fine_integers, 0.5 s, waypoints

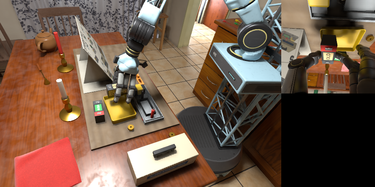R 715 130 127, 36 8 -93, -28 96 -3, 36, tips 0 -30 175, 30 95 176, 0 29 178, -30 95 176. Camera 681 741 648, -10 -72 -68, -100 7 7
71525,13039,12656,-4021,27315,353,3576,0,-3016,17503,3034,9498,17612,0,2889,17761,-3034,9496,17598

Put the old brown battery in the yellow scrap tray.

71436,12984,10790,-4272,27201,451,2089,0,111,16212,3034,9526,17598,0,-2001,15265,-3034,9487,17599
